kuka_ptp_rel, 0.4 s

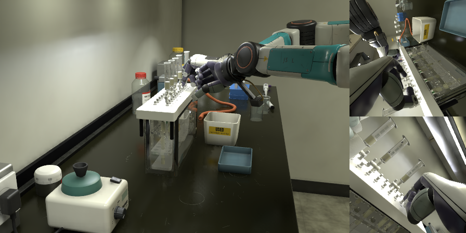R joints 87 19 -97 85 9 -75 87, 714 -28 204, 61 -20 -77, 78 -2 62, 0, tips 22 45 80, 18 52 120, 6 37 87, -9 31 78, -20 32 71. L joints 88 53 -92 98 74 -20 -56, 658 144 212, 85 1 -53, -1 100 0, 13, tips 17 -26 104, 17 -70 105, 7 -36 86, -9 -32 79, -18 -32 70. Torso joints 474. Camera 496 1062 441, 21 -93 -29, -97 -23 1

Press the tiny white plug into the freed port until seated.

R: PTP_REL {A1 -0.05, A2 -0.06, A3 0.01, A4 -0.15, A5 -0.02, A6 0.03, A7 0.02}
R: SET_index({index_x -1.0, index_y 3.2, index_z 1.9})
L: PTP_REL {A1 0.05, A2 -0.11, A3 -0.06, A4 -0.21, A5 0.46, A6 0.06, A7 -0.46}
L: GRIP(12.5)
